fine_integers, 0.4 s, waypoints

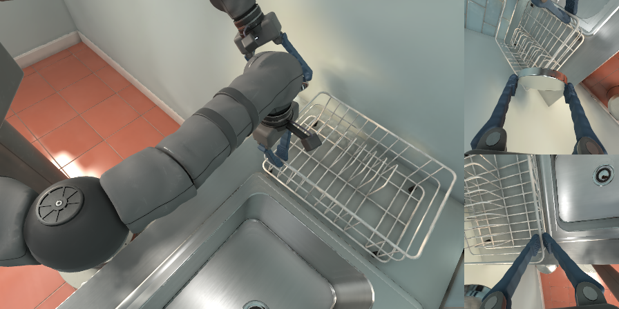R 714 -91 124, 25 -6 -97, -71 -69 -14, 4. L 747 87 196, 58 -34 -74, -73 19 -66, 105. Camera 539 -395 664, 10 51 -86, 99 -9 7
71397,-9131,12386,-28184,12141,-3994,431,74677,8726,19604,-15650,21812,-9475,10491

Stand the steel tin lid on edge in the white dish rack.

71124,-9013,12488,-28185,12124,-3919,0,76263,7632,19978,-21931,17836,-10841,8800
